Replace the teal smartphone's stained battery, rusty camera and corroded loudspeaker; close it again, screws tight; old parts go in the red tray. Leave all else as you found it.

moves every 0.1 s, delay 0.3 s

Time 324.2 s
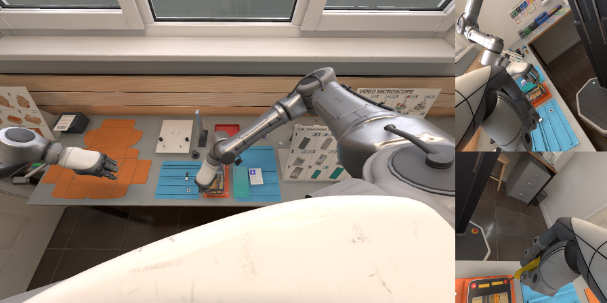C560 R479681307493600498457495410004t517538633i526559635m508558635r489538570e558581349 L399640303517598500402517500000t523452587i519448635m506453580r489456571e348554234 E482560

R500501499501443499500
R500501498501442499500
R501501499502442499500
R501501499502443499500
R501501499502443499500
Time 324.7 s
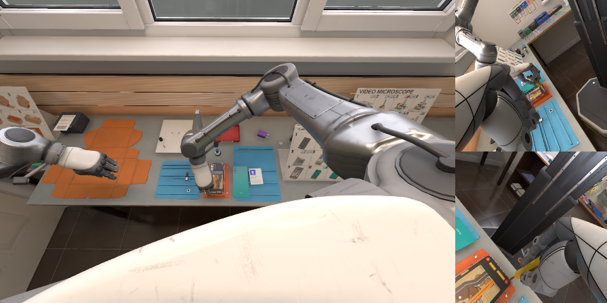C560 R479680307497600494550496413004t517538634i526559635m508558635r489538570e532582345 L399640303517598500402517500000t523452587i519448635m506453580r489456571e348554234 E482560

R501501499502449500500
R501501499502460500500
R501501499501474500500
R501501500501488500500
R501501500
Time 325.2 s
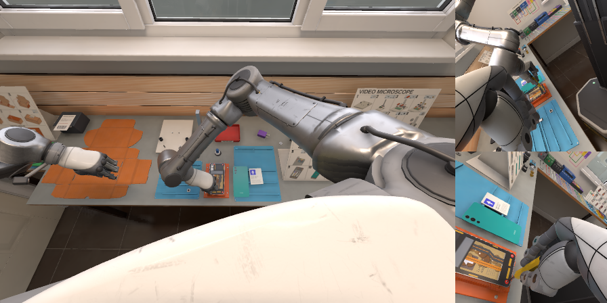C560 R480680307502600496600497492004t517538634i526559635m508558635r489538570e513579339 L399640303517598500402517500000t523452587i519448635m506453580r489456571e348554235 E482560

hold
R501501499500500500500
hold
hold
R501497500
R501494500
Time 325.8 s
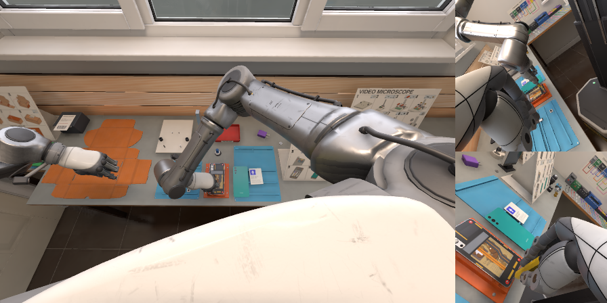C560 R479680307503600497600497508004t517538634i526559635m507558635r489538570e510579338 L399640303517598500402517500000t523452587i519448635m506453580r489456571e348554235 E482560

R501492500
R502493499
R502495498
hold
hold
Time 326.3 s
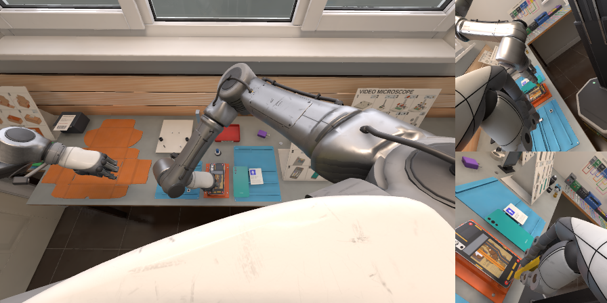C560 R479678307503600497600497508004t517538634i526559635m508558635r489538570e511577339 L399640303517598500402517500000t523452587i519448635m506453580r489456571e348554234 E482560

hold
R501499500500507500500
R501499500500517500500
R501500500500531500500
R502500500499543500500
R502499501499551500500e535509511
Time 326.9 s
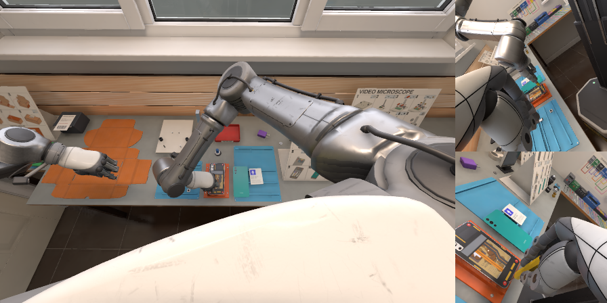C560 R480677307503600497600497504004t517538634i526559635m508558635r489538570e511577339 L399640303517598500402517500000t523452587i519448635m506453580r489456571e348554234 E482560

R502499501499554500500
R501499500499555500500
R502500500499556500500e552507510
R502500500499556500500
R502499500499555501500
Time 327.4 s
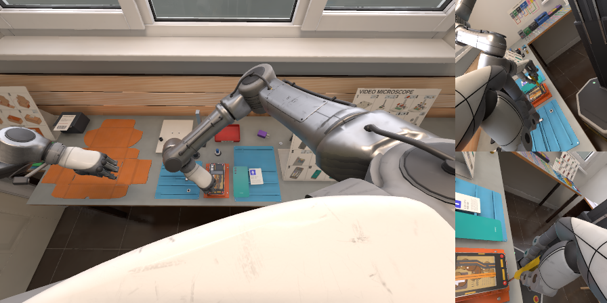C560 R479678307500600495575497434004t517538634i526559635m508558635r489538570e527581344 L399640303517598500402517500000t523452587i519448635m506453580r489456571e348554234 E482560

R502499500499555501500e560506500
R502500500500555501500
R502500499500554502500
R501499498500552502500
R500498496500551502500e565553456
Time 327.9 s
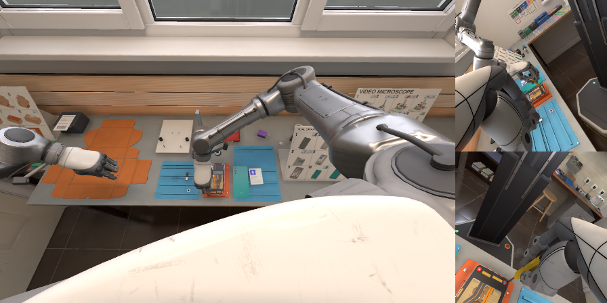C560 R479678307497600497475496403004t517538634i526559635m508558635r489538570e560585347 L399640302517598500402517499000t523452587i519448635m506453580r489456571e348554234 E482560

R500498495500551503500e563574431
R502499497501552502500
R502500499502551502500
R501500500502542501500
R500499500502530501500
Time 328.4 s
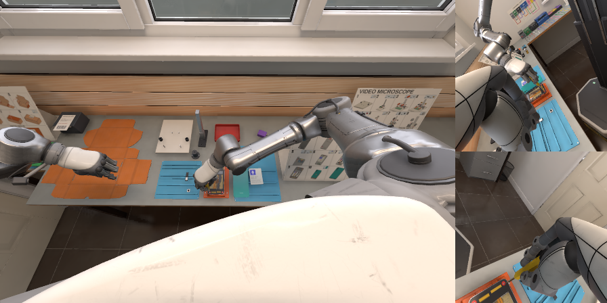C560 R478677307495600500408496462004t517538634i526559635m508558635r489538570e589611322 L399640302518598500402518500000t523452587i519448635m506453580r489456571e347554234 E482560

R500499500502517501500
hold
hold
hold
R502499497503500500500
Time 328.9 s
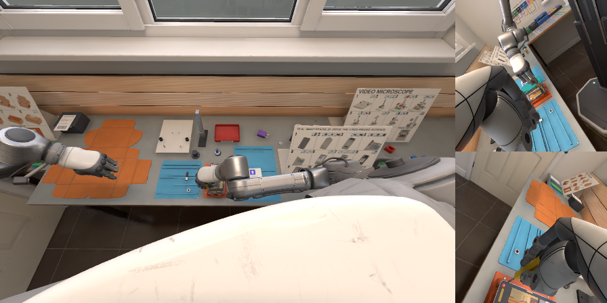C560 R478678308495600503402495517004t517538634i526559635m508558635r489538570e593628297 L399640303518598500402518500000t523452587i519448635m506453580r489456571e348554235 E482560

R503499496504500501500
R503501497
R502504498
R501505499
R501504500
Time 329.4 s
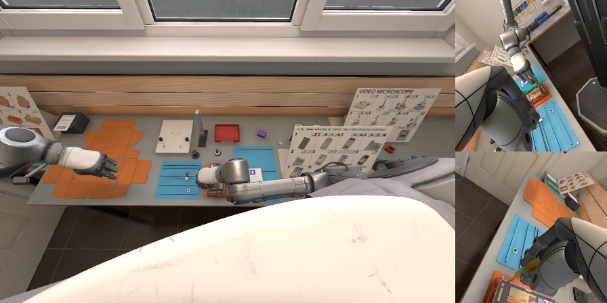C560 R479678307495600507402494517004t517538634i526559635m508558635r489538570e593629295 L399640303517598500402517500000t523452587i519448635m506453580r489456571e347554235 E482560

R501502500
hold
hold
R502500499
R502500498
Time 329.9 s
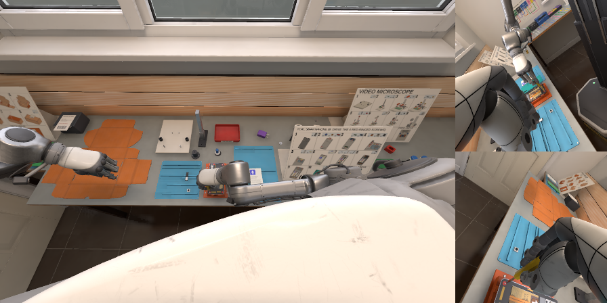C560 R479680307494600508402493517004t517538634i526559635m508558635r489538570e594630294 L399640303517598500402517500000t523452587i519448635m506453580r489456571e348554235 E482560

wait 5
R501500500
hold
R501502500
R501503499
R501504499
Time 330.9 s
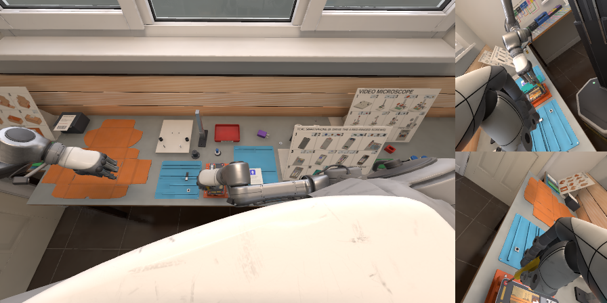C560 R479680307495600508402493517004t517538634i526559635m508558635r489538570e594630294 L399640303517598500402517500000t523452587i519448635m506453580r489456571e347554235 E482560

R501503499
R501502499500494499500
R502501500500484500500
R502501500499470500500
R501502500499457500500
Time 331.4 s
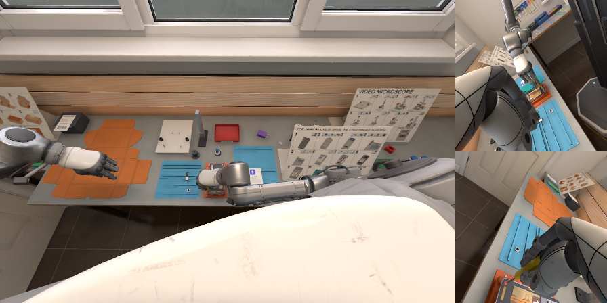C560 R479681307494600508402493517004t517538633i526559635m508558635r489538570e594630294 L399640303517598500402517500000t523452587i519448635m506453580r489456571e347554235 E482560

R502502501499451500500
R503501502499451500500
R503500502498456499500
R503500503498463499500
R503501503499468499500
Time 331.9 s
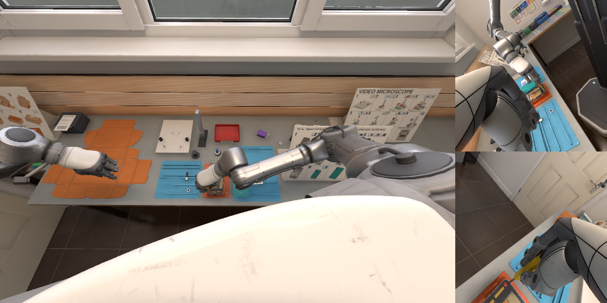C560 R478681306491599505409494460004t517538633i526559635m508558635r489538570e588609325 L398640303517598500402517500000t523452587i519448635m506453580r489456571e347554235 E482560

R502500501500469498500
R502500499500464498500
R501500498500456498500
R501500499500450498500
R500500499500447498500
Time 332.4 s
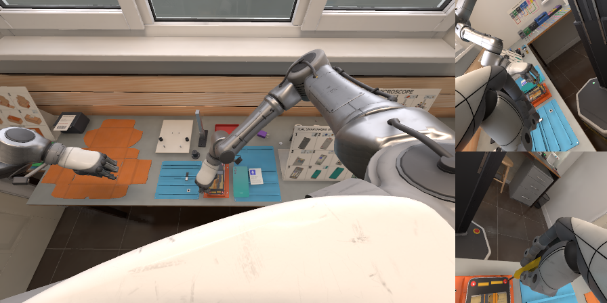C560 R479681307491600498458495409004t517538633i526559635m508558635r489538570e553575351 L399640303517598500402517500000t523452587i519448635m506453580r489456571e348554234 E482560

R499501499501446498500
R499501499501446499500
R500500499502446499500
R501501499502445499500
R501501499502445500500
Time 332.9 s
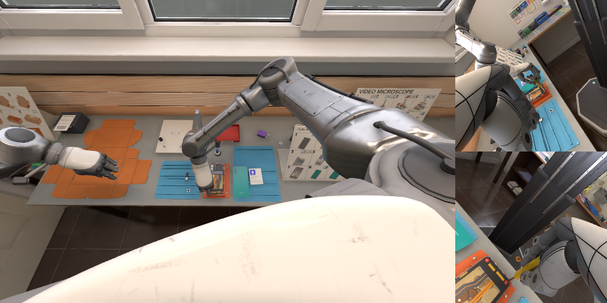C560 R479681307496600493537495407004t517538633i526559635m508558635r489538570e535579347 L399640303517598500402517500000t523452587i519448635m506453580r489456571e348554234 E482560

R500501499502445500500
R500501499502452500500
R500500499501462500500
R501500499501475500500
hold
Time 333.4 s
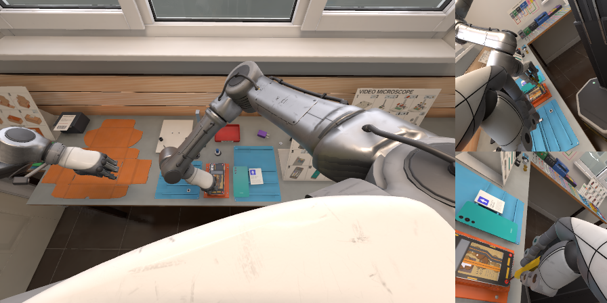C560 R480681307502600494598497479004t517538633i526559635m508558635r489538570e513577340 L399640303517598500402517500000t523452587i519448635m506453580r489456571e348554234 E482560

hold
hold
R501497499
R501494499
R501492499
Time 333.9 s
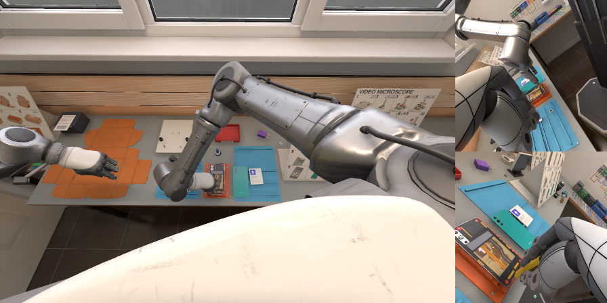C560 R479680307504600497598497517004t517538634i526559635m508558635r489538570e507575337 L399640303517598500402517500000t523452587i519448635m506453580r489456571e348554235 E482560

R501492499
hold
hold
hold
R501499500500506500500
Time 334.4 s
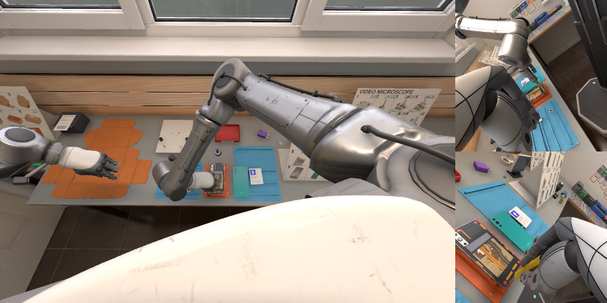C560 R479678307504600497599497517004t517538634i526559635m508558635r489538570e507573338 L399640303517598500402517500000t523452587i519448635m506453580r489456571e348554234 E482560

R501498500500515500500
R502498500499528500500
R502498500499539500500
R502498500499546500500e531508512
R502498500499550500500
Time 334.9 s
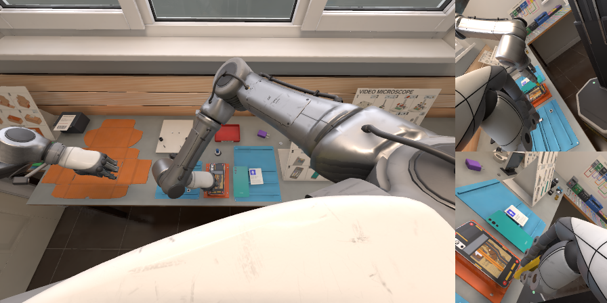C560 R479677307503600496600497502004t517538634i526559635m508558635r489538570e511575340 L399640303517598500402517500000t523452587i519448635m506453580r489456571e348554234 E482560

R501498500499552500500e542507513
R502498500499552500500
R502498500499552501500e550505511
R502499500499552501500
R502499500499552501500e554502506
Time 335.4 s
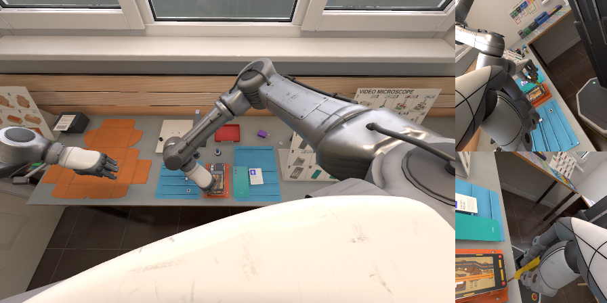C560 R479677307500600494573496432004t517538634i526559635m508558635r489538570e526578345 L399640303517598500402517500000t523452587i519448635m506453580r489456571e348554234 E482560

R502499500500552501500
R502500500500551501500
R502500499500550501500
R502499498500548502500
R501498496500546503500e565546469
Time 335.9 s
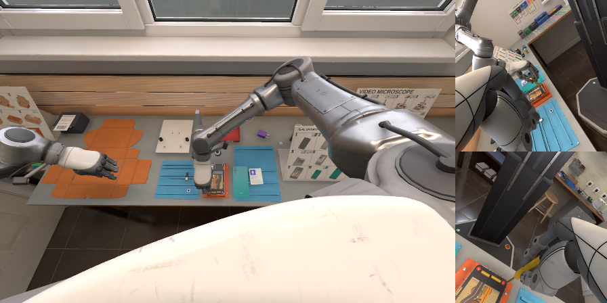C560 R479677307495600498479497402004t517538634i526559635m508558635r489538570e556579349 L399640302517598500402517500000t523452587i519448635m506453580r489456571e348554234 E482560

R501498495500547503500e570572445
R501499497501550502500e562583425
R501500498501552501500
R501500499502553501500
R501500500502551501500
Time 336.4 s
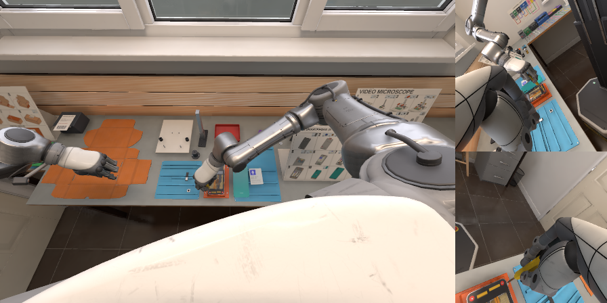C560 R479676307495600501417496444004t517538634i526559635m508558635r489538570e581595338 L399640302518598500402518499000t523452587i519448635m506453580r489456571e348554234 E482560

R501500500502549501500
R501499500503540500500
R501499499503528500500
R500499499502516500500
hold
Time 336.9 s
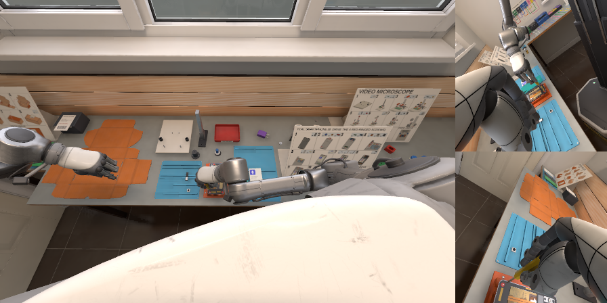C560 R479676308498600504408496538004t517538634i526559635m508558635r489538570e590634287 L399640303517598500402517500000t523452587i519448635m506453580r489456571e347554235 E482560

R501499500
hold
hold
hold
hold
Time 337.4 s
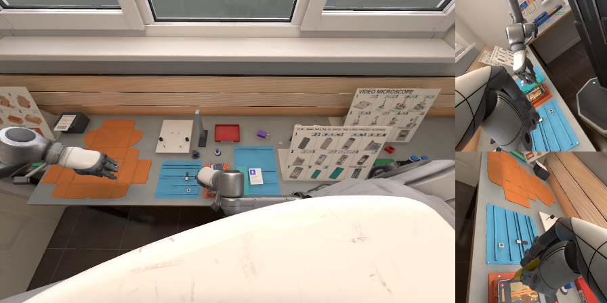C560 R479676308499600506417496555004t517538634i526559635m508558635r489538570e587638280 L399640303517598500402517499000t523452587i519448635m506453580r489456571e348554235 E482560

R500500499
hold
R501499499
hold
hold
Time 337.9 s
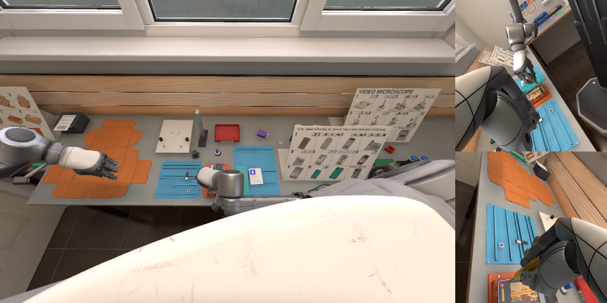C560 R478676308499600507417496555004t517538634i526559635m508558635r489538570e587638280 L399640303517598500402517500000t523452587i519448635m506453580r489456571e348554235 E482560

hold
Re494506484
Re489511467
Re486512459
Re485509463
hold
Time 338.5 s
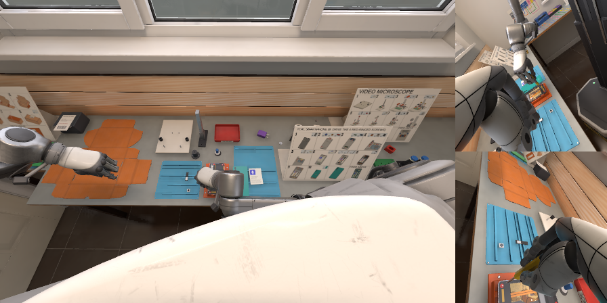C560 R478676307499600506417496555004t517538634i526559635m508558635r489538570e586638277 L399640303517598500402517500000t523452587i519448635m506453580r489456571e347554235 E482560

hold
hold
hold
hold
R501499498500495500500
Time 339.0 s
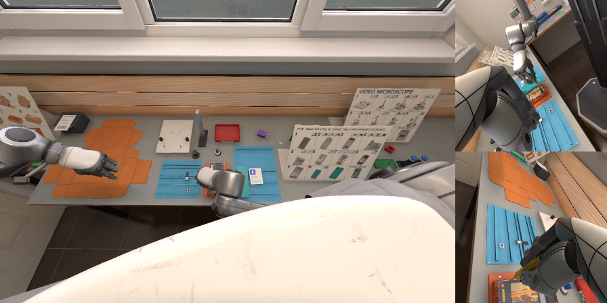C560 R478676308499600507417496555004t517538634i526559635m508558635r489538570e582642263 L399640303517598500402517500000t523452587i519448635m506453580r489456571e348554235 E482560

R501499499500490500500
R502500500500482500500
R502500501500477501500
R502501500500478501500
R502501500500482500500
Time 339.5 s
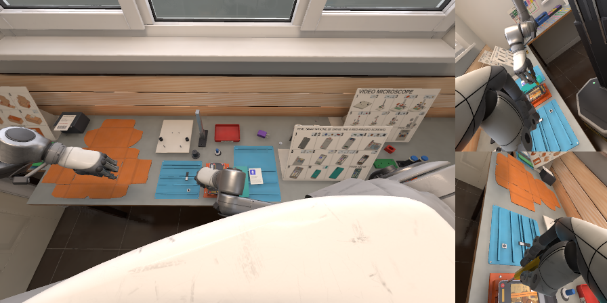C560 R478676308499600507412496547004t517538634i526559635m508558635r489538570e583641267 L399640303517598500402517500000t523452587i519448635m506453580r489456571e348554235 E482560

R502501499500489500500
R501501499
hold
hold
hold
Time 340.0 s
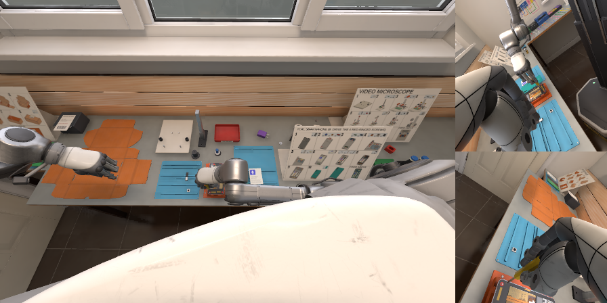C560 R478677307497600507402496518004t517538634i526559635m508558635r489538570e590635284 L399640303517598500402517500000t523452587i519448635m506453580r489456571e348554234 E482560

hold
hold
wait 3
R503500498499499502500
R504500498
R503501498500500502500
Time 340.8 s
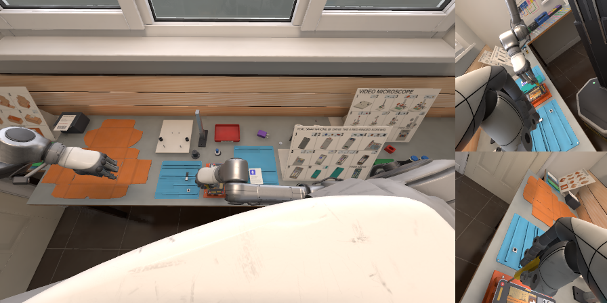C560 R478677308497600507402496518004t517538634i526559635m508558635r489538570e590635284 L399640303517598500402517500000t523452587i519448635m506453580r489456571e348554235 E482560

R502503499
R501505499
R501505499
hold
hold
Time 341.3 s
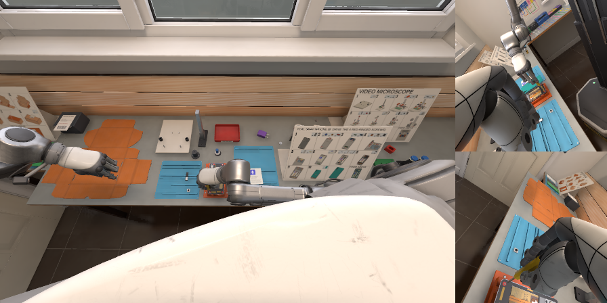C560 R479679307494600506402493517004t517538634i526559635m508558635r489538570e592635283 L399640303517598500402517500000t523452587i519448635m506453580r489456571e347554235 E482560

hold
R501500500
R501501500
R500502500
R500503500
R501504499
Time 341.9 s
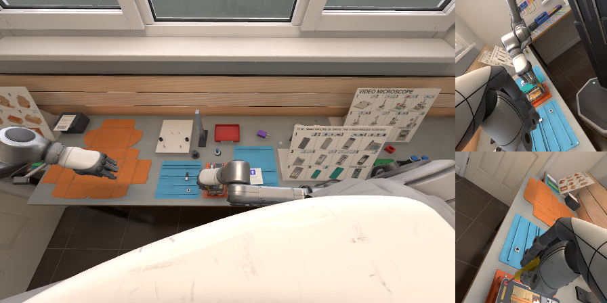C560 R479680307494600506402493517004t517538634i526559635m508558635r489538570e592635282 L399640303517598500402517500000t523452587i519448635m506453580r489456571e347554235 E482560

hold
R502502499500495500500
R502502500500485500500
R502502501500471500500
R502502501500459500500
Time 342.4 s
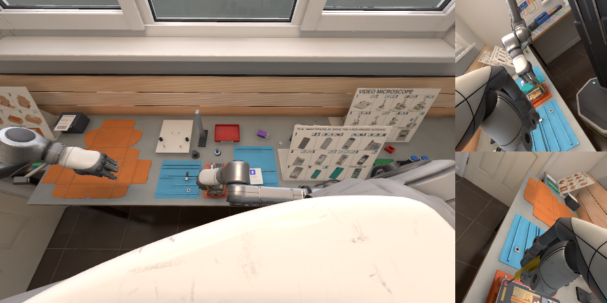C560 R479681307494600506401493515004t517538633i526559635m508558635r489538570e592634284 L399640303517598500402517500000t523452587i519448635m506453580r489456571e347554235 E482560

R503502501499453499500
R503501502498452499500
R503501502498454499500
R503501502499456499500
R503501501499455499500
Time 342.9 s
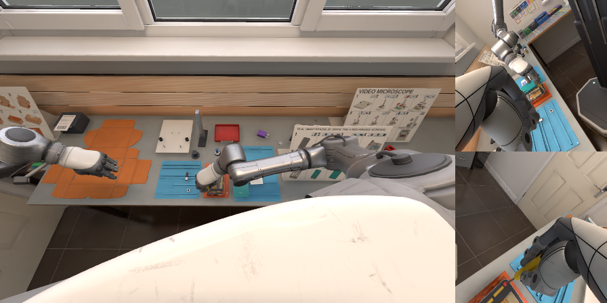C560 R478681307492600502415494448004t517538633i526559635m508558635r489538570e587611324 L399640303517598500402517500000t523452587i519448635m506453580r489456571e347554235 E482560

R502500500499453499500
R501500499499451498500
R501501499500449498500
R501501499500448498500
R501500499501448498500
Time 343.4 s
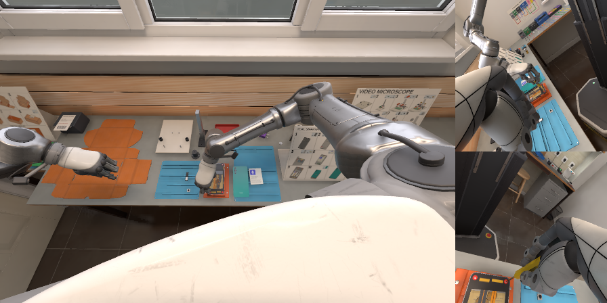C560 R479680307493600496472495404004t517538633i526559635m508558635r489538570e566593343 L399640303517598500402517500000t523452587i519448635m506453580r489456571e348554234 E482560

R501501499501449498500
R501501500502449499500
R501501500502448499500
R501501499502448499500
R501501499502454500500
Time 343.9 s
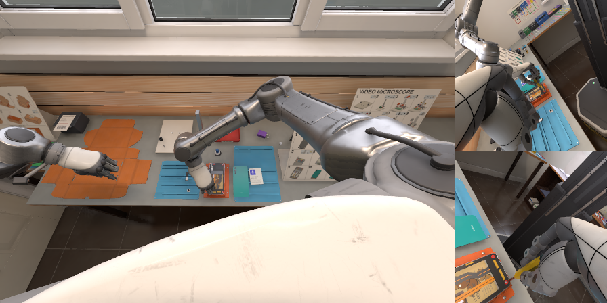C560 R479680307499600494566496425004t517538633i526559635m508558635r489538570e533589343 L399640303517598500402517500000t523452587i519448635m506453580r489456571e348554234 E482560

R501501500501464500500
R501501500501477500500
R501501500501489500500
hold
hold
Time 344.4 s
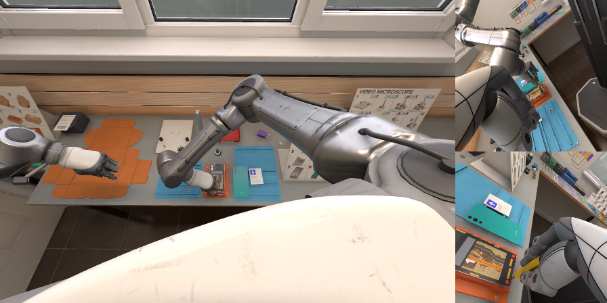C560 R479680307503600496599497486004t517538634i526559635m507558635r489538570e518586339 L399640303517598500402517500000t523452587i519448635m506453580r489456571e348554235 E482560

hold
R501497499
R501494499
R501492500
R502493500
R502495499
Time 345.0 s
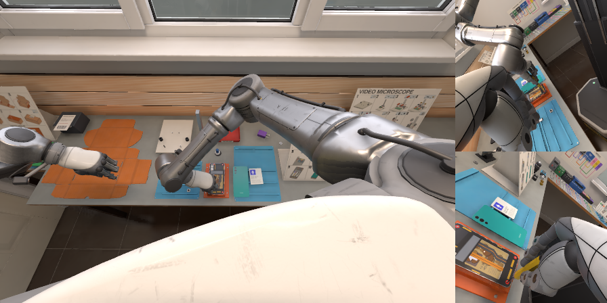C560 R479679307503600497599497489004t517538634i526559635m508558635r489538570e518585339 L399640303517598500402517500000t523452587i519448635m506453580r489456571e348554234 E482560

hold
hold
hold
R501499500500507500500
R501499500500515500500
R502500500500529500500
